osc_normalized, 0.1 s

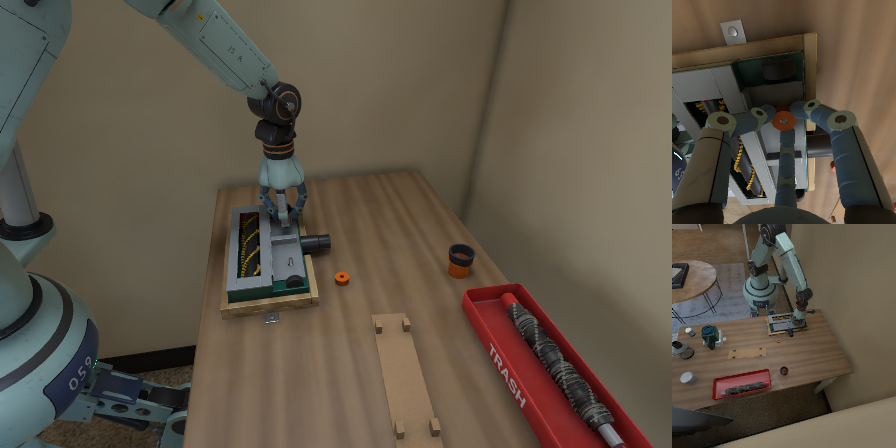R 371 275 53, 0 -1 -100, 87 -49 0, 21, tips 0 -19 146, 18 6 146, -13 12 146. Base. Camera 455 -423 517, 3 82 -57, 100 -4 -1

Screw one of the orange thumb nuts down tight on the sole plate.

[0.000, 0.000, 0.000, 0.000, 0.000, -0.213, 0.91, 0.000, 0.010, -0.006, -0.015, -0.001, -0.010, 0.006, -0.014, -0.010, 0.000, 0.000, 0.000]
